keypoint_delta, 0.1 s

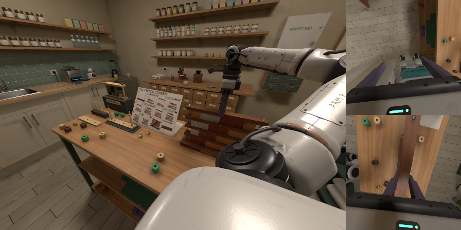R 243 263 506, 0 100 0, 45 0 89, 37. L -299 35 -33, 0 100 0, 46 0 89, 128. Base. Head -63 29. Camera 527, 0 48 88, 100 0 0

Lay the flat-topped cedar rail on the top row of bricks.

R500502500494500488506500511 L500500500
